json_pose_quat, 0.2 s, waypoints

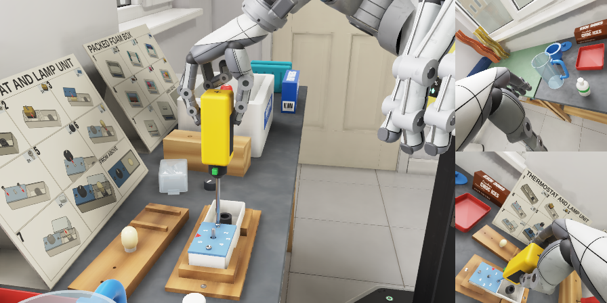R 591 -96 236, -1 0 -100, 66 -75 -1, 36, tips 14 23 134, 25 75 135, 7 76 135, -11 47 60. L 618 270 339, 0 0 -100, -100 0 0, 104, tips 9 10 133, 25 -112 135, 6 -113 135, -11 -113 131. Base. Camera 947 449 443, -52 -76 -38, -82 57 0
{"right": {"position": [0.591, -0.096, 0.236], "rotation": [0.003, -0.935, -0.354, 0.003], "gripper": 0.036, "thumb": [0.014, 0.023, 0.134], "index": [0.025, 0.075, 0.135], "middle": [0.007, 0.076, 0.135], "ring": [-0.011, 0.047, 0.060]}, "left": {"position": [0.618, 0.270, 0.339], "rotation": [0.001, 0.707, -0.707, -0.001], "gripper": 0.104, "thumb": [0.009, 0.010, 0.133], "index": [0.025, -0.112, 0.135], "middle": [0.006, -0.113, 0.135], "ring": [-0.011, -0.113, 0.131]}, "base": [0.000, 0.000, 0.000]}

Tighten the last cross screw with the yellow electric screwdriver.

{"right": {"position": [0.591, -0.097, 0.231], "rotation": [0.004, -0.935, -0.354, 0.005], "gripper": 0.021, "thumb": [0.019, 0.055, 0.124], "index": [0.023, 0.058, 0.131], "middle": [0.007, 0.061, 0.130], "ring": [-0.011, 0.046, 0.060]}, "left": {"position": [0.619, 0.270, 0.339], "rotation": [0.000, 0.708, -0.707, -0.001]}}
